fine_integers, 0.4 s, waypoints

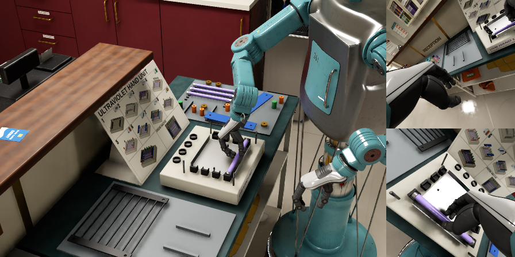R 426 39 93, -32 25 -91, 74 -54 -40, 15, tips 15 33 124, 23 63 126, 6 63 125. L 349 441 203, 0 0 -100, -98 18 0, 30, tips 15 -24 124, 23 -69 125, 7 -70 125. Base. Camera 845 1267 1070, -18 -81 -56, -97 23 -2
42625,3895,9301,-24613,-12386,2522,1465,1497,3296,12381,2295,6252,12555,580,6268,12522,34942,44068,20286,20126,-24097,18,3018,1484,-2407,12431,2347,-6893,12529,678,-6956,12511,0,0,0

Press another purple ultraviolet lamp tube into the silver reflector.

42563,-1004,15170,-23957,-14284,2353,2109,1493,2894,12386,2328,6484,12557,580,6491,12525,34912,44046,20308,20127,-24098,17,2970,1503,-2482,12418,2337,-6910,12525,675,-6963,12507,-10,5,0
